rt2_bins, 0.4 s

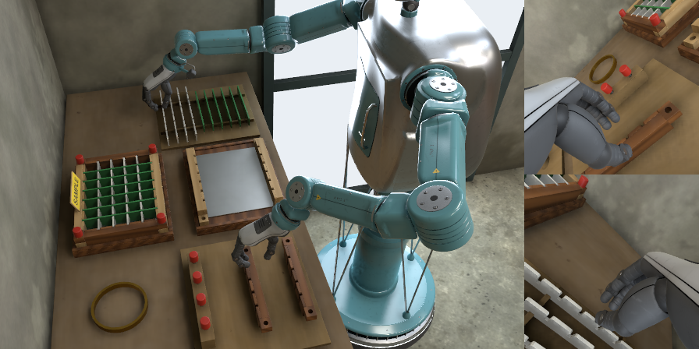R 696 -302 71, 0 0 -100, 99 13 0, 12, tips 15 33 124, 21 60 125, 4 60 125. L 448 351 105, 0 0 -100, -99 -13 0, 33, tips 15 -23 124, 21 -71 125, 4 -71 125. Base. Camera 507 1091 1065, -7 -72 -69, -100 10 0

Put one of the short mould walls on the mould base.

0 128 128 128 128 128 128 223 128 128 128 128 128 128 128 128 128 132 150 103 128 128 128 166 128 128 128 128 128 128 128 128 128 128 128 128
